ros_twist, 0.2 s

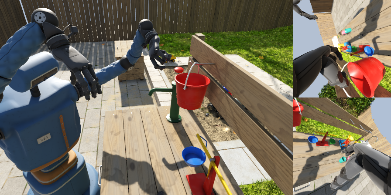R 535 12 1267, 0 0 -100, 100 0 0, 96, tips 17 -13 122, 29 106 123, 6 107 125, -18 107 121. L 623 412 1236, 80 26 -54, -22 96 14, 24, tips 17 -18 107, 26 -74 109, 6 -44 75, -13 -40 66. Camera 1017 -299 1568, -49 68 -54, 81 59 0

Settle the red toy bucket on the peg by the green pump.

finished: true
